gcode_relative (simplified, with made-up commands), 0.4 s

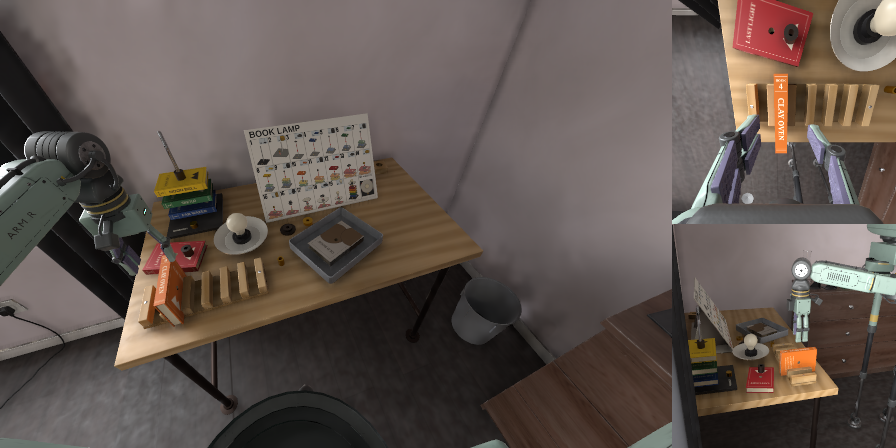R 700 230 177, -1 0 -100, -1 -100 0, 60. Base. Head -20 44. Camera 234 -27 622, 68 -24 -70, -33 -94 0

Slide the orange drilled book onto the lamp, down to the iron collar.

G91 G1 X1.7 Y3.3 Z-15.5 A0.0 B0.0 C0.1 S60.1
